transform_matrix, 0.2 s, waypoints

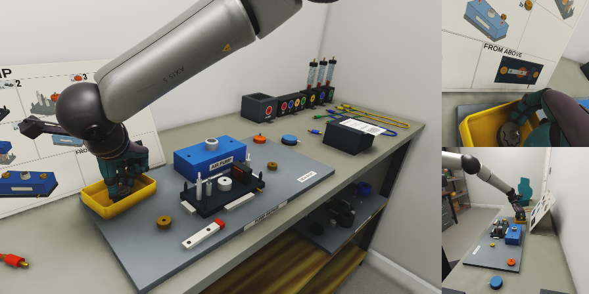R 567 423 35, 0 0 -100, 91 -42 0, 46, tips 15 16 124, 23 78 125, 6 77 125, -10 40 66, -22 40 58. Camera 72 455 369, 80 -41 -45, -43 -90 5
matrix: 0.423 0.906 -0.002 0.567 0.906 -0.423 -0.002 0.423 -0.003 -0.001 -1.000 0.035; gripper: 0.046; thumb: 0.015 0.016 0.124; index: 0.023 0.078 0.125; middle: 0.006 0.077 0.125; ring: -0.010 0.040 0.066; little: -0.022 0.040 0.058

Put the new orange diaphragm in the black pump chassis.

matrix: 0.423 0.906 -0.002 0.568 0.906 -0.423 -0.002 0.423 -0.003 -0.001 -1.000 0.049; index: 0.023 0.077 0.125; middle: 0.006 0.078 0.125; little: -0.021 0.040 0.059
